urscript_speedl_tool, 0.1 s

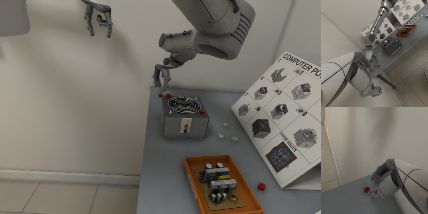R 28 383 849, -3 100 3, -58 -4 81, 28, tips 15 29 134, 25 73 135, 7 72 135, -11 44 71. L -226 166 832, 0 100 0, -100 0 9, 31, tips 13 -18 134, 16 -84 136, 7 -47 80, -11 -43 71. Base. Camera 438, 3 50 86, 100 -7 0

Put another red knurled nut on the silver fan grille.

speedl(in_tool([-0.002, -0.007, 0.073, 0.00, 0.00, 0.00]), a=5) # right
rq_move(186) # right
set_thumb([0.000, 0.000, 0.000]) # right
set_index([0.000, 0.000, 0.000]) # right
set_middle([0.000, 0.000, 0.000]) # right
set_ring([0.000, 0.000, 0.000]) # right
speedl(in_tool([0.000, 0.000, 0.000, 0.00, 0.00, 0.00]), a=5) # left
rq_move(178) # left
set_thumb([0.000, 0.000, 0.000]) # left
set_index([0.000, 0.000, 0.000]) # left
set_middle([0.000, 0.000, 0.000]) # left
set_ring([0.000, 0.000, 0.000]) # left
set_base([0.000, 0.000, 0.00])
